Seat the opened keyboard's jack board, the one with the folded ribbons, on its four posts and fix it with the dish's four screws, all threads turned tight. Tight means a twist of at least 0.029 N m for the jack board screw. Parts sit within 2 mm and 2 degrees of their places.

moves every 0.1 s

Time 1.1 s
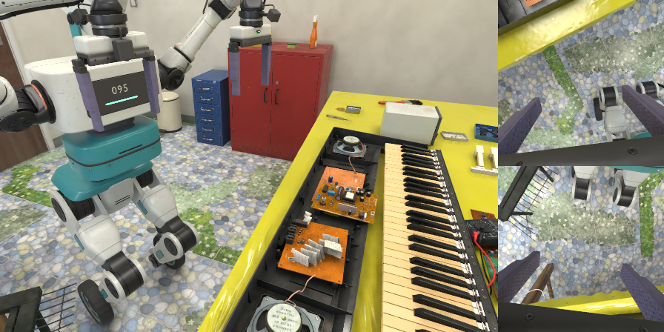C530 R434558412500600500563500578128e367505380 L502560480500600500437500422128e477504550

hold
B500500502
B500500509
B500500518
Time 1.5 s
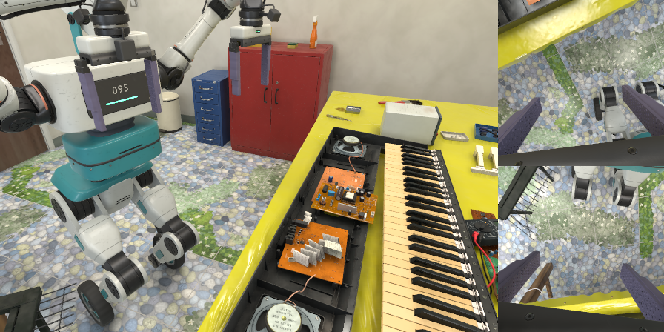C530 R435558413500600500561500579128e369505380 L502560482500600500439500421128e477504551

B500500527
L500500501 B500500536
B500500544
R501500501 B500500551
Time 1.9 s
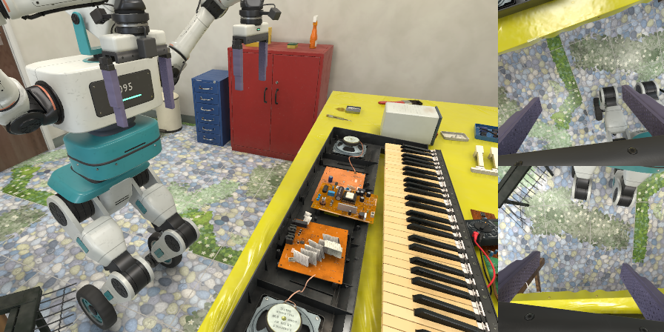C530 R444558420500600500551500586128e380505379 L502560497500600500449500414128e469505562

B500500557
L500500501 B500500563
B500500568
B500500573
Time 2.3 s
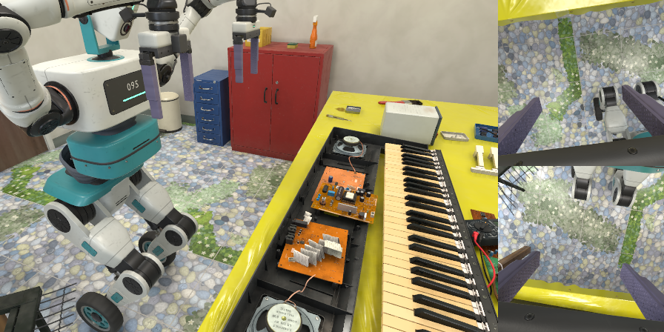C530 R456558434500600500533500594128e401505381 L498560522500600500467500406128e454505578

B500500576
B500500578
B500500580
B500500580
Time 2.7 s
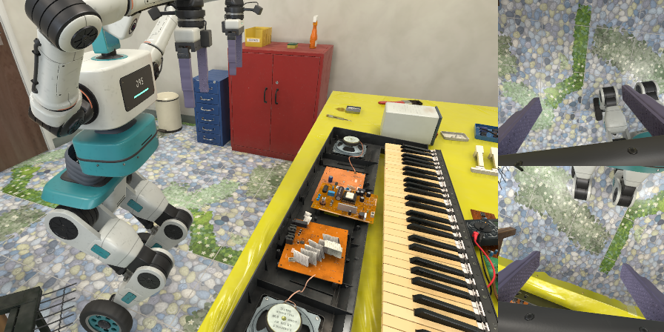C530 R467558454500600500509500600128e426505389 L486560549500600500491500400128e430505593

B500500579
B500500578
B500500575
B500500571
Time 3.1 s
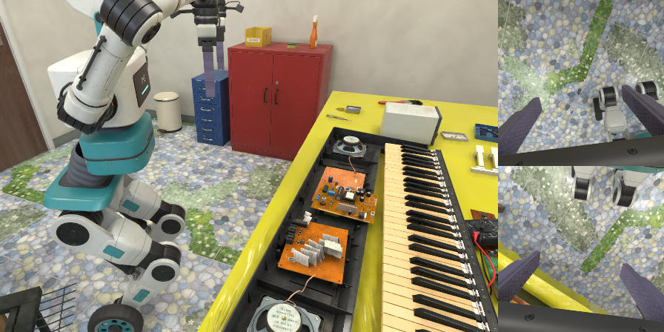C530 R472558473500600500488500599128e449505403 L471560570500600500512500401128e404505602

B500500567
B500500561
B500500555
B500500548
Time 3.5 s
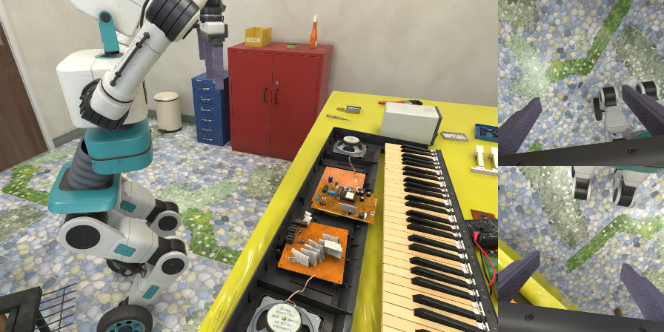C530 R473558491500600500470500595128e464505418 L454560586500600500531500405128e381505604

B500500541
B500500532
L501500499 B500500524
R500500499 B500500515
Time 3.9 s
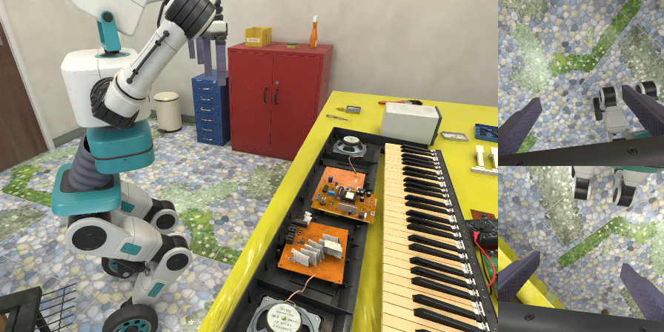C530 R472558501500600500460500592128e470505427 L443560593500600500540500408128e369505603

B500500507
B505500501
B513500499
B524500500
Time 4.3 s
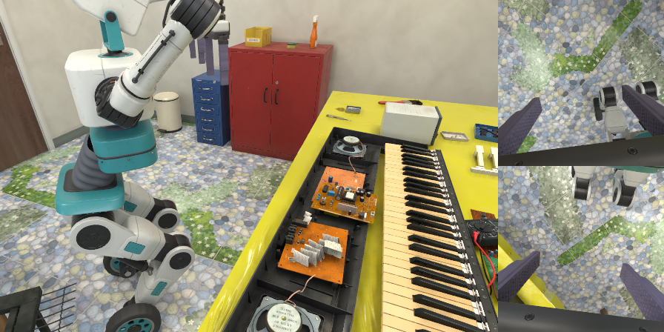C530 R476558503500600500459500591128e473505429 L445560595500600500541500409128e371504604

B534500501
B543500501
B550500500
B556500500
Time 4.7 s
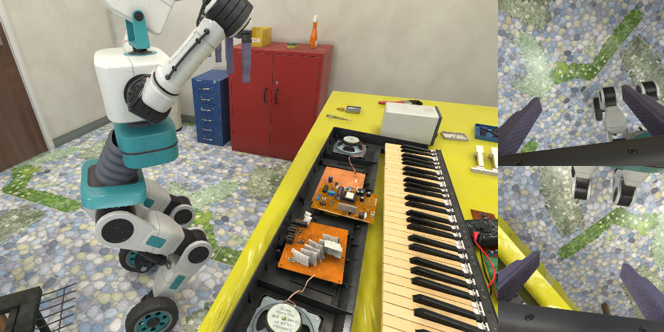C530 R491558510500600500459500591128e490505436 L460560602500600500541500409128e387504611

B561500500
B565500501
B567500501
B566500500
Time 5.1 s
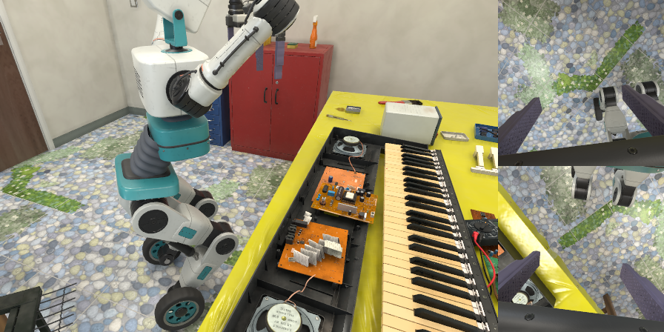C530 R520558524500600500459500591128e516505448 L490560615500600500542500409128e413504623

B564500500
B561500500
B557500500
B551500501
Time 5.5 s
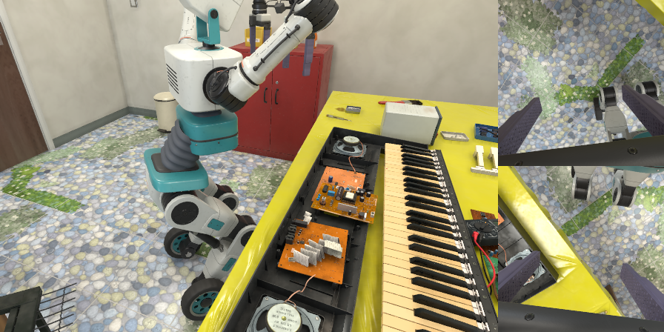C530 R545559535500600500459500591128e541505460 L514561626500600500542500409128e438504635

B543500501
B534500500
B525500500
B515500500
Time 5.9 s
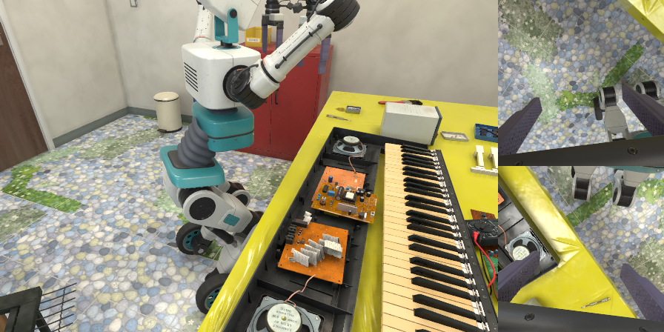C530 R557559541500600500458500591128e556505466 L527561632500600500542500409128e452504641

B506500499
B501500493
B500500483
L501500500 B501500472
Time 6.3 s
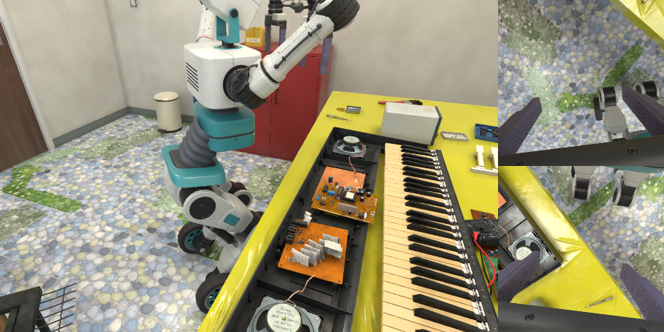C530 R558558538500600500462500592128e555505465 L531560630500600500539500408128e456504642

R501500499 B502500461
L501500499 B503500452
R500500499 B503500443
L501500499 B503500436
